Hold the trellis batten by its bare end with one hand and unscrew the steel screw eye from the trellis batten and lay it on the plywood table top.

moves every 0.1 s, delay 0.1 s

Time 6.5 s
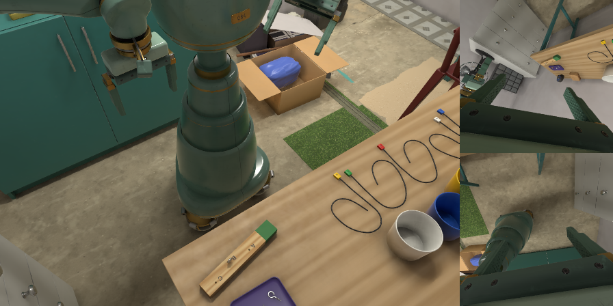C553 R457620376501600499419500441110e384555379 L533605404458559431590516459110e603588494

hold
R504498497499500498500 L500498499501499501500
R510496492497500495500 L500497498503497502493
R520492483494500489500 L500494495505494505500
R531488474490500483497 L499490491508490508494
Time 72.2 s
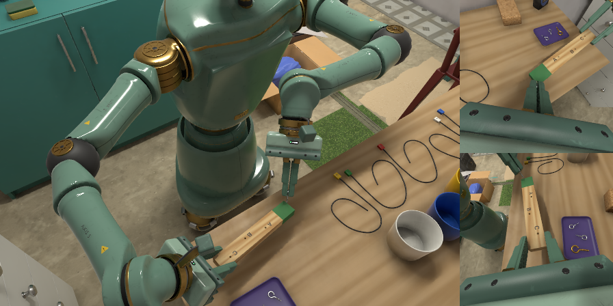C553 R496656303557569545567494426031e427626339 L531656338494572431401503512002e593617418

R488524487505498500500 L499525497
R493519493503498500500 L499518499
R497512498501499500500 L500511500
R499507500 L500505501
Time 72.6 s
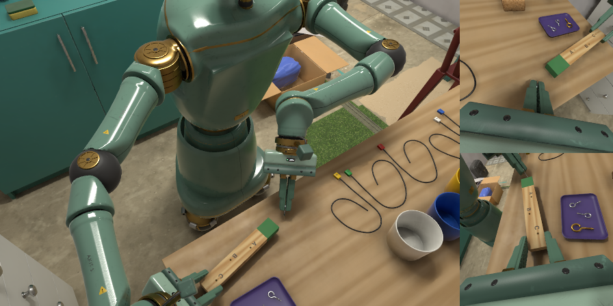C553 R491666297556564553569499428031e436629336 L531668336494571430400500508002e593625417

hold
L500500501
hold
hold
L500500500
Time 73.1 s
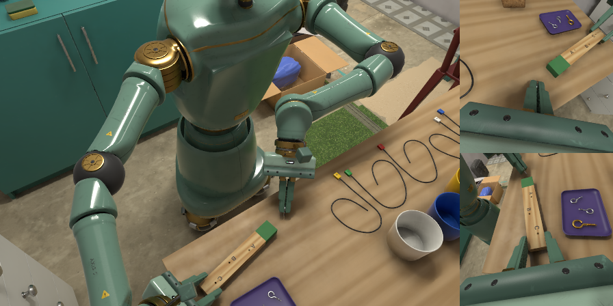C553 R490668296555564553569499428031e437630336 L532669336494571430400500508002e593626417

R500499501500500500511 L500501500500500500524
hold
L499500501
hold
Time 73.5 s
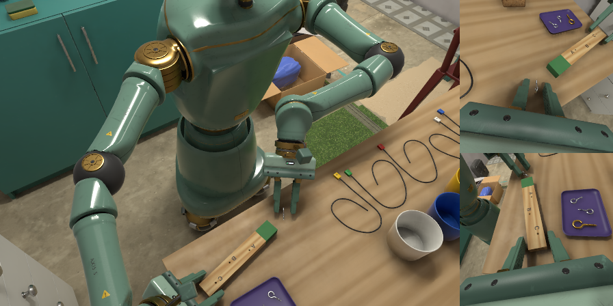C553 R491668296555564553569500428042e437630336 L532670336494571430400500508026e593626417

R499499500 L500499501
R498494499 L500495502
R497487499500500500503 L500489504
R494476500498500503500 L500481507500500500503
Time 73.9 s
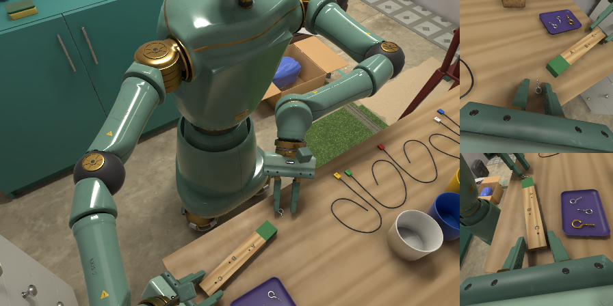C553 R490667296555564553569500428045e437629336 L531669337494571430400500508026e593626417

R490466503494500506510 L501475512502500500514
R487459510489500510500 L502470519506500499500
R484457515487500513505 L503467525509499499528
R486464515488500513500 L504466528511499499500
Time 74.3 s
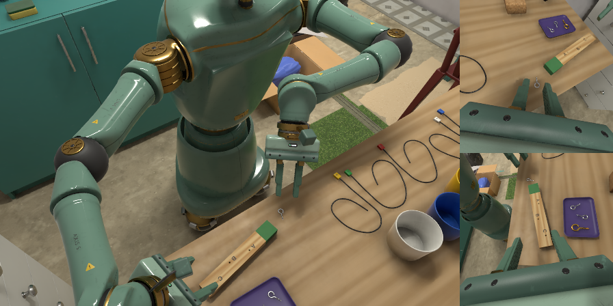C553 R486653298548575545569499428061e431622338 L532658342495574433400500508029e595619418

R491475511491500509500 L504468528512500499516
R495487506496499505500 L503474523511500499500
R498495502499499502500 L502481516508500499500
L501490508
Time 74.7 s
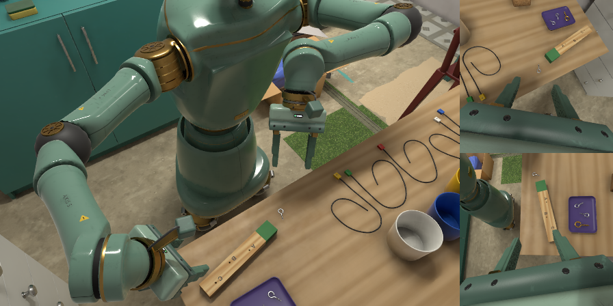C553 R482644302538585537569500428060e424616341 L533646353496583445400500508060e596605422

hold
hold
L499500501
hold
hold
